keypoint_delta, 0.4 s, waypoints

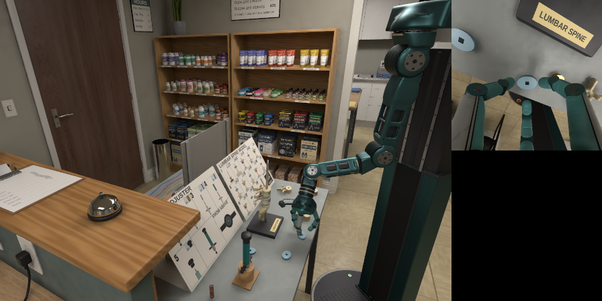R 303 732 928, 0 100 1, 52 -1 85, 48, tips 0 -32 153, 28 16 152, -28 16 153. Base. Camera 780, -1 37 93, 100 3 0

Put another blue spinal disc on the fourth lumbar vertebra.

R500535501501500503496501495t500500500i500500500m500500500 B500500500
